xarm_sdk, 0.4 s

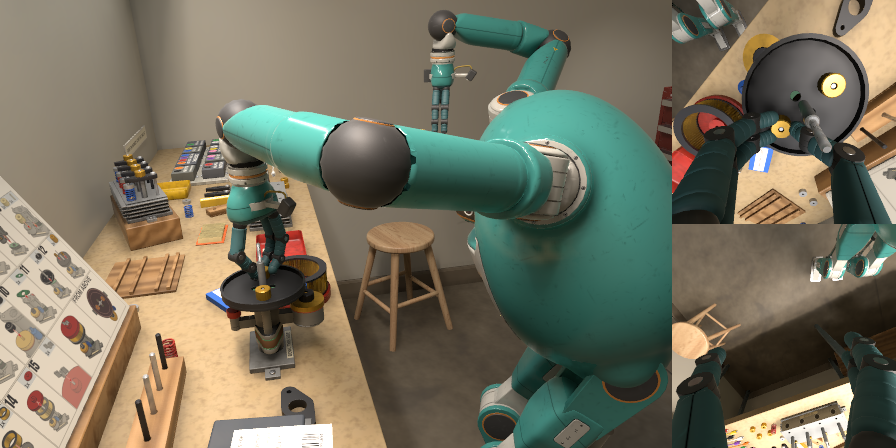R 248 -401 1082, 0 0 -100, 0 100 0, 126, tips 0 -75 146, 12 74 147, -12 74 147. L 475 297 990, 0 0 -100, 39 92 0, 11, tips 0 14 145, 12 -14 146, -12 -15 146. Base. Camera 125 1020 1374, 27 -89 -37, -96 -26 -6
right.set_servo_cartesian([247.5, -400.7, 1081.8, -179.8, 0.0, 179.9])
right.set_gripper_position(850)
right.move_thumb(0.0, -74.9, 145.6)
right.move_index(11.5, 73.6, 146.7)
right.move_middle(-11.5, 73.6, 146.7)
left.set_servo_cartesian([475.4, 296.6, 990.1, -179.9, -0.1, 157.2])
left.set_gripper_position(75)
left.move_thumb(0.0, 13.7, 144.7)
left.move_index(11.5, -14.0, 145.9)
left.move_middle(-11.5, -14.9, 145.9)
base.move(0.0, 0.0, 0.0)

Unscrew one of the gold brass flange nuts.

right.set_servo_cartesian([247.5, -401.1, 1081.6, -179.8, 0.0, 180.0])
left.set_servo_cartesian([476.4, 295.6, 990.2, -179.9, -0.1, 158.1])
left.set_gripper_position(97)
left.move_thumb(0.0, 16.5, 144.8)
left.move_index(11.5, -16.4, 146.2)
left.move_middle(-11.5, -17.0, 146.0)
base.move(0.1, 0.0, 0.0)
